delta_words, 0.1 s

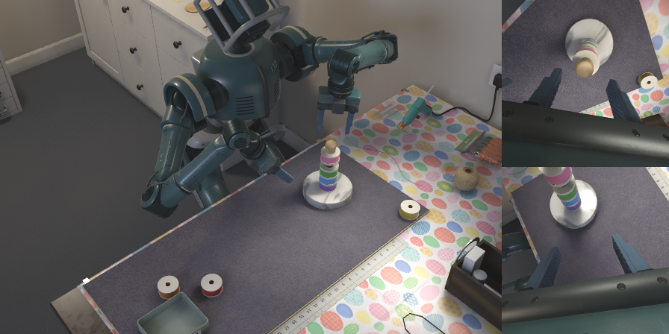R 52 1103 1198, 55 80 24, 40 0 -92, 76. L 202 1045 1301, -7 100 -4, 99 7 -11, 66. Base. Camera 1306, -2 67 74, 100 3 0

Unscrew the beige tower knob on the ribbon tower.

R right 0 tipaway 0 L left 2 up 2 near 3 tipaway 2 cw 4 tipright 3 B500500500
